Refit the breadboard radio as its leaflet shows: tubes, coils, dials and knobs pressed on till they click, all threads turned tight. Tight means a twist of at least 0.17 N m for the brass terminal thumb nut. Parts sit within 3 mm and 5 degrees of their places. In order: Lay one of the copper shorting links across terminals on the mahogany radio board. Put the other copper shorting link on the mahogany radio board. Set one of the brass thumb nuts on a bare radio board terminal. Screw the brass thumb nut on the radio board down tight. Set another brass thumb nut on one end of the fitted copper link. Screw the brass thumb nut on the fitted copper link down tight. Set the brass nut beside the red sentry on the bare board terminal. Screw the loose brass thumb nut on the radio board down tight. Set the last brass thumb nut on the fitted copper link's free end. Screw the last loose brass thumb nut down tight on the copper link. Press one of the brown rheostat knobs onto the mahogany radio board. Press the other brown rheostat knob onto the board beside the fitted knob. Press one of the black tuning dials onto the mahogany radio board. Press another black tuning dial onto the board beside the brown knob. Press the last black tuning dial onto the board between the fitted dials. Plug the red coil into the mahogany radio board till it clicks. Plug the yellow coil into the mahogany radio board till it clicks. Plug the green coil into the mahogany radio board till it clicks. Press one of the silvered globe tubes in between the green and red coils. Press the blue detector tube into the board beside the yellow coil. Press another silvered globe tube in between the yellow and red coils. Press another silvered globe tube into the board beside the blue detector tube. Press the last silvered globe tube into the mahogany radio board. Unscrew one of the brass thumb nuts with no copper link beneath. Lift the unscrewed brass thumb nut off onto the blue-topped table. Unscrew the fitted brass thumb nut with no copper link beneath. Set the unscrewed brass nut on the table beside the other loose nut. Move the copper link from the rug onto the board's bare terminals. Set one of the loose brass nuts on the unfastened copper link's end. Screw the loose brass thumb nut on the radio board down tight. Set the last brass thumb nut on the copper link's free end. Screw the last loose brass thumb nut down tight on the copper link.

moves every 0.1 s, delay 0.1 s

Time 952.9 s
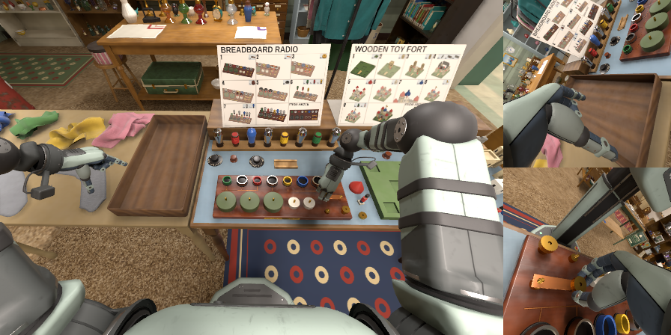C553 R563644331498600501433499426016t510524604i520553605m505551604r492534552e572548305 L405603321499600500449500414061t512511603i513411604m505464562r491466555e428511277

R501500499500556500500t506518494r500500498
R501500499500555501500e529479477
R501500498500556500500r500501498
R500500498500555500500
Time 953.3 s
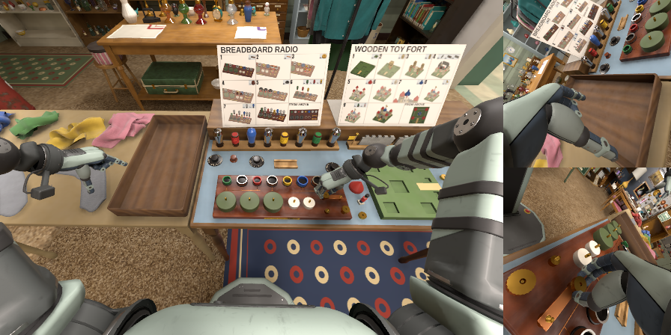C553 R564644331499600501400499497016t511524604i521554605m505552604r492534550e585541297 L405603321499600500449500414061t512511603i513411604m505464562r491466555e428511277

R500500497500555500500
R500500497500556500500
R500500497500554500500t506518494r500501499
R499500497500551500500
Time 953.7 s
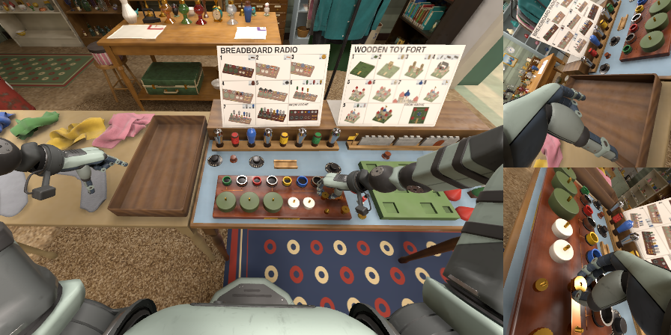C553 R564644331499600501429499571016t511524604i521554605m505552604r492535548e591534289 L405604321499600500449500414061t512511603i513411604m505464562r491466555e428512277

R499500497500548500500e479490505
R499500497500543499500
R498500497500539499500
R498501497500536499500i497487496r500501499
